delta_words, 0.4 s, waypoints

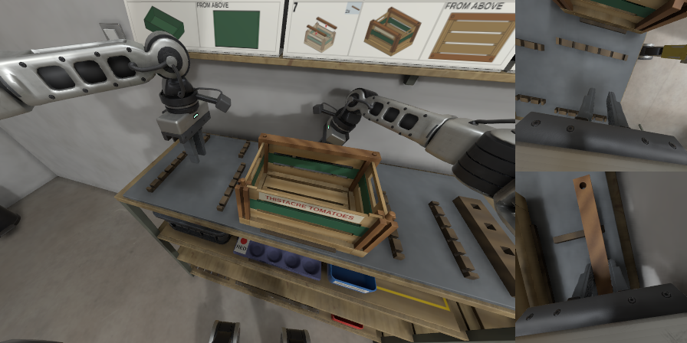R 206 383 483, -33 93 13, 29 -3 96, 27. L -150 271 338, 0 100 0, -29 0 -96, 22. Base. Camera 425, 0 70 71, 100 0 0

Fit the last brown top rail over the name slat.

R left 19 up 139 near 73 tipaway 19 cw 1 tipright 5 close 27 L right 0 B500500500
